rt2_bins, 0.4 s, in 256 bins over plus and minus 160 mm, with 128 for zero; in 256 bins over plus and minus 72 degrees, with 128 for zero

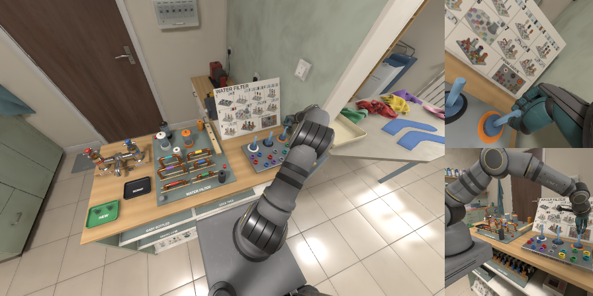R 480 -413 959, 2 -1 -100, 97 -26 2, 9, tips 12 27 104, 18 50 105, 3 46 106. Base. Head -19 51. Camera 12 133 1544, 60 -20 -78, -32 -95 0

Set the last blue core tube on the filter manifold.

0 111 184 149 128 128 106 97 129 113 129 128 143 128 128 148 127 128 128 128 128 128
